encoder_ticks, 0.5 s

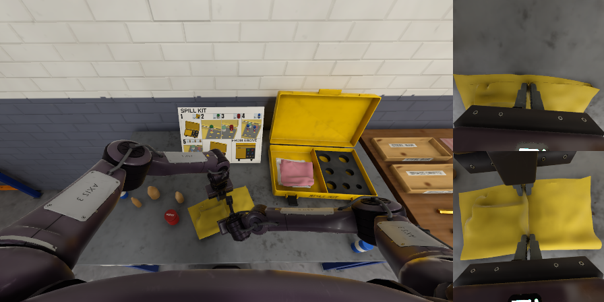R joints 41 28 -101 94 -20 -53 98, 367 -10 17, 38 15 -91, 36 -93 0, 5. L joints 68 3 -119 57 -54 -3 -10, 468 30 17, -1 0 -100, 36 -93 0, 7. Torso joints 944. Base. Head 0 52. Camera 131 -1 798, 62 0 -78, 0 -100 0
2519,2367,903,3120,1822,1443,3164,5,2821,2084,696,2701,1438,2013,1936,7,944,0,0,2048,2048,2634

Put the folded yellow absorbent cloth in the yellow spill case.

2518,2366,902,3116,1820,1445,3164,7,2829,2088,701,2691,1425,2039,1923,41,944,0,0,2048,2048,2634
